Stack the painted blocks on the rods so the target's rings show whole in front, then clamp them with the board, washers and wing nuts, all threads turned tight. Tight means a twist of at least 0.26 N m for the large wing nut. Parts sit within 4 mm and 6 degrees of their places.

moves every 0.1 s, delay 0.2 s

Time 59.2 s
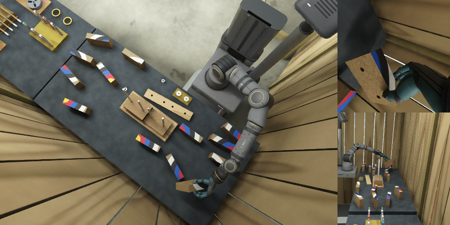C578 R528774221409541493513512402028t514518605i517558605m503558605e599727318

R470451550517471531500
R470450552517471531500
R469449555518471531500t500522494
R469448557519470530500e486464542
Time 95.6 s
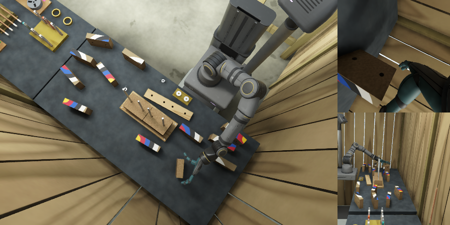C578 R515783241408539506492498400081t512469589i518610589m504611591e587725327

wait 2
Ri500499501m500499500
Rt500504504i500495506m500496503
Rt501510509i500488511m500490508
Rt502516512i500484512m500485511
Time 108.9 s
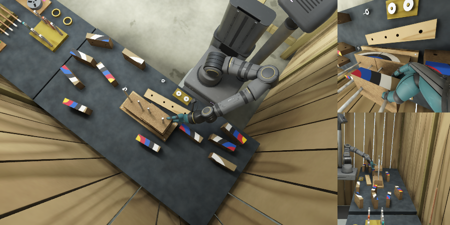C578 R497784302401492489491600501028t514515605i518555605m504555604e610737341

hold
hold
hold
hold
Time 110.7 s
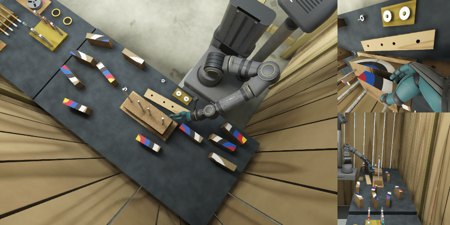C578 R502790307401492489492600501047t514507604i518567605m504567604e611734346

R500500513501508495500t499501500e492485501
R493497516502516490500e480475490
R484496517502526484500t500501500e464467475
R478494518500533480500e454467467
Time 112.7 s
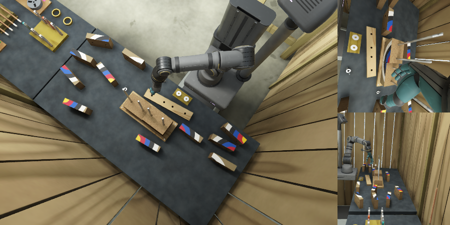C578 R475750345475587544487542410054t513506604i518572605m503573605e565701354

R468453536469533493500
R470453537470532495500
R475459533474528496500
R480469524480522497500
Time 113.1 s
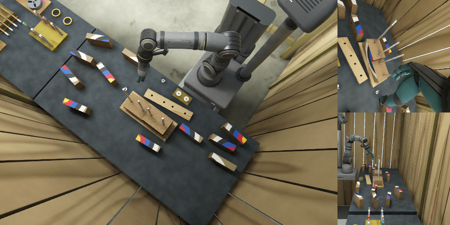C578 R466736355495598518458514410054t513506604i518572605m503573605e553699366

R488482513488513497500
hold
R497497501
hold
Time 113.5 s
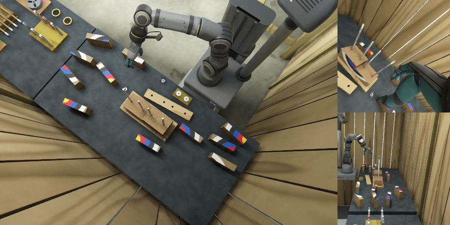C578 R461728360500600501442501419054t513506604i518572605m503573605e549699372

hold
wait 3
R500501499
R500501498
hold
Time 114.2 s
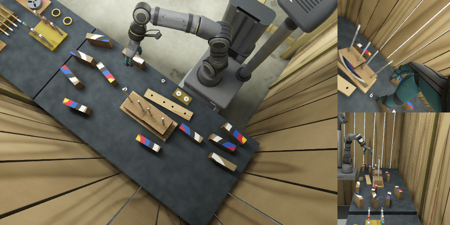C578 R461728360501600500441501419054t513506604i518572605m503573605e548699372

hold
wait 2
B500494500
B500482499
B499465498
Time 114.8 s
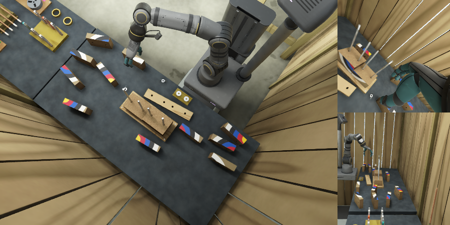C578 R461728360500600501441501419054t513506604i518572605m503573605e548699372

B499451497
B498442497
B499440497
B499444498
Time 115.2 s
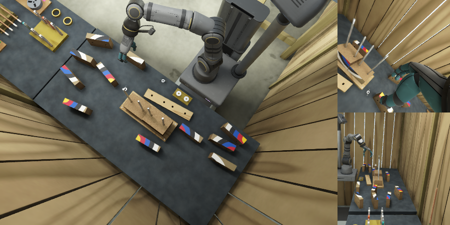C578 R447728372501600500441501419054t513506604i518572605m503573605e535699383

B499455498
B499470499
B500487499
hold
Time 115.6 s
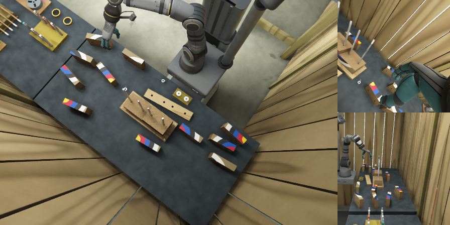C578 R432728383501600500440501420054t513506604i518572605m503573605e520699394

hold
hold
hold
hold
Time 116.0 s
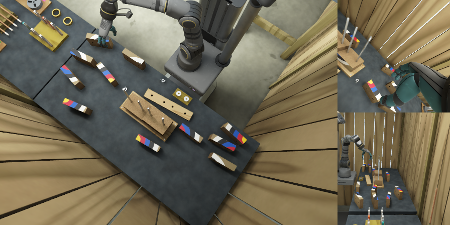C578 R432728384501600501440501420054t513506604i518572605m503573605e519699394

hold
R489508497502500501500
R477517494503501503500
R460530490506502505500
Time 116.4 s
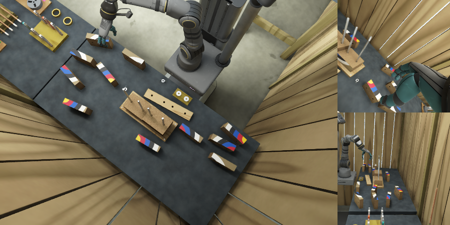C578 R431728384500600501440501420054t513506604i518572605m503573605e519699395

R449539486507502507500
R441545484509503508500
R438549482510503510500
R438551481511504511500
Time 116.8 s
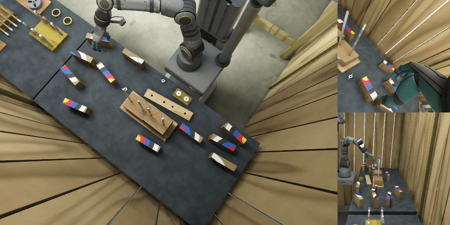C578 R418739381495600507439503421054t513506604i518572605m503573605e511701401

R438552481511504512500
R439552480511504513500
R440553480511504514500
R441555480511504514500
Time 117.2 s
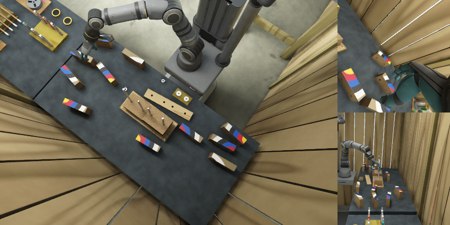C578 R398754376485597519435505424054t513506604i518572605m503573605e497707403

R442556480512505514500
R443557480512505515500
R444558481513504516500
R446560482513504517500
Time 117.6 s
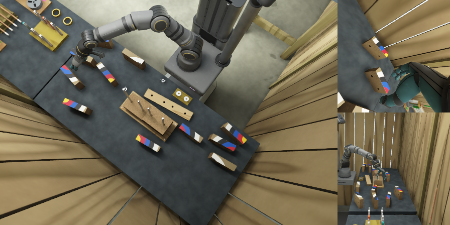C578 R378774370472590533430504429054t513506604i518572605m503573605e483716397

R449561484512503517500
R460556487510503514500
R472546490508502511500
R485530494505501507500
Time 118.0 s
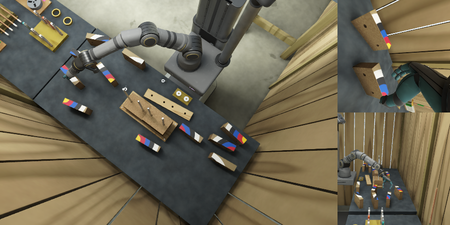C578 R364790366461581544427502432054t513506604i518572605m503573605e473730386

hold
hold
hold
hold
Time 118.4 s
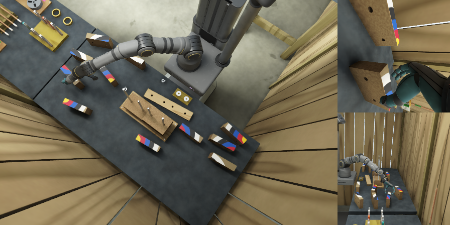C578 R360797365457577547426500432054t513506604i518572605m503573605e470735380

hold
hold
R500500501
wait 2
R500507502t500506500i499494500m500495500
R500513502
R500517502i500494500m500495500
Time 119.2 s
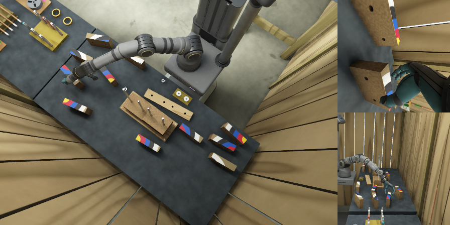C578 R360797365457577547426500432052t513507604i518571605m503572605e470736380

R500516501t500504500i500495500m500495500
R500511500t500504500i500495500m500495500
Rt500504500i500495500m500495500
Rt500504500i500496500m500495500
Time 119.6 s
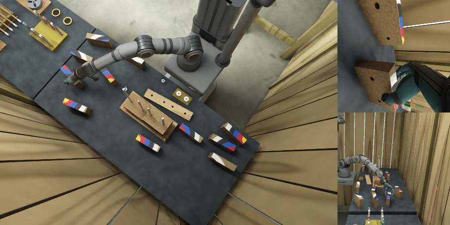C578 R360802366457577547426500432039t513513604i518564605m503566605e469738380

Rt500504500i500501500m500495500
Rt500504500m500495500
Rt500504500m500498500
Rt500503500i500498500
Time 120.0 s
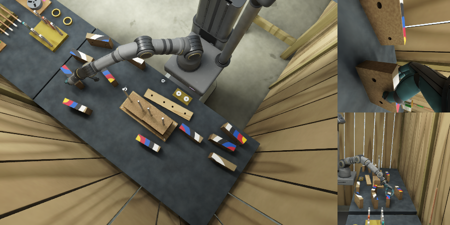C578 R360803366457577547426500432032t513517604i518563605m503561606e469738379

R501498500t501511498i500492499m500496499
R504489500499502499500t501518496i500487498m501493498
R509477499497505496500t501519494i500488497m501492497
R522459497490513490500t501520494i499487497m500490497
R536444496484520483500t501520494i499487497m500490497
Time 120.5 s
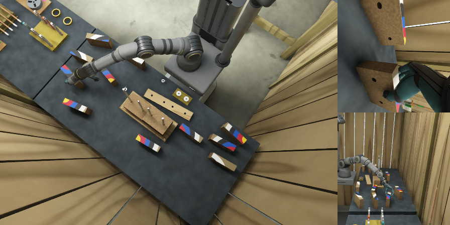C578 R361801366458578547425500434029t513519604i518560605m504560605e470736380

R549437496478527478500
R557436496475530475500
R561437496474531473500
R563438496473531472500
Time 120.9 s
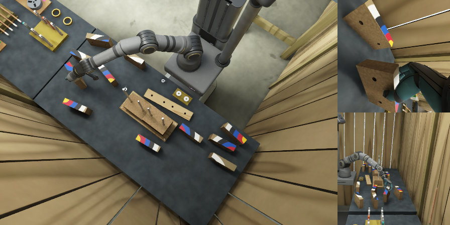C578 R371787365480589540414504449028t513519604i517560605m503560605e477725383

R564438496473531471500
R564437497473530470500
R563437497473529469500
R562437498472528469500
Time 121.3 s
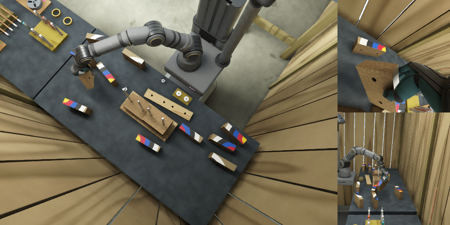C578 R394766362521597509405522480028t513519604i517560605m503560605e484715387

R561438497472527468500
R560440496472527468500
R558443494473526467500
R555448491473526466500
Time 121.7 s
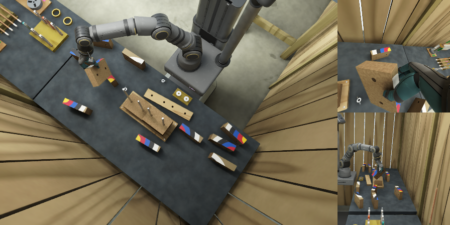C578 R412749360545586476411545495028t513519604i517560605m503560605e490710391

R553454487474527466500
R551460483475528466500
R548468479477529466500
R546476475479531466500
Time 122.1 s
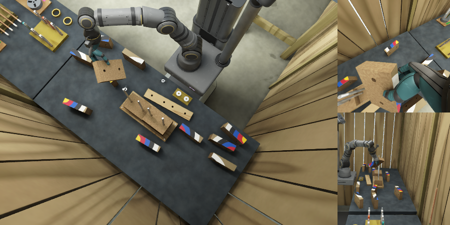C578 R429733356558556441431573501028t513519604i517560605m503560605e499705394

R543487470482533467500
R540496466485535467500
R539507463488536468500
R536517462491536469500
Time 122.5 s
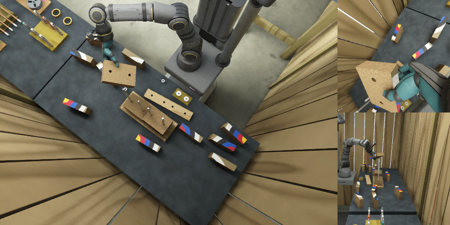C578 R445724346544517412465594500028t513519604i517560605m503560605e514700393

R530524466495531473500e550497488
R523527473498525479500
R513521483500515487500
R506513491
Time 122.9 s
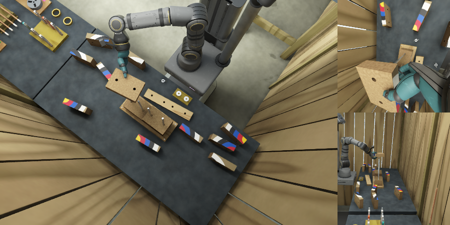C578 R454729335513500401494600500028t513519604i517560605m503560605e530698390

R502505497500503498500
hold
hold
hold
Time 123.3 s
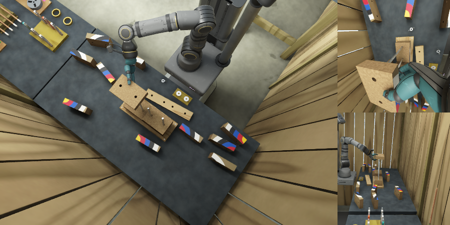C578 R455733333506500400500600500028t513519604i517560605m503560605e533699389

R500501499499499502500
R501502498498499503500
R501504498
R500505499
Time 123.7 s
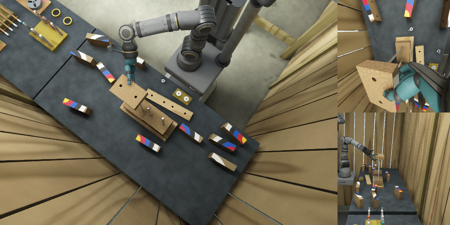C578 R456733332506499400498600499028t513519604i517560605m503560605e533699389

R500508499
R500512500
R500517500
R499520500
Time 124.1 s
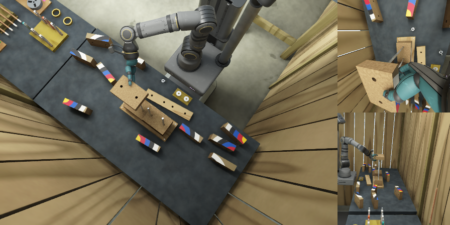C578 R456735332506498400497600498028t513519604i517560605m503560605e533699389

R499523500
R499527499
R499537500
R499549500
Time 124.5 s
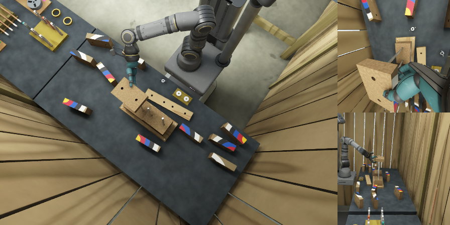C578 R456742332506498400497600498028t513519604i517560605m503559605e532698389

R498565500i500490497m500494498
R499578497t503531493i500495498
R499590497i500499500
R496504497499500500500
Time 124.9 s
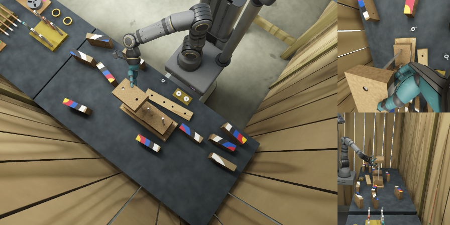C578 R456750333506496400496600496043t513494604i517548602m504552603e528698390

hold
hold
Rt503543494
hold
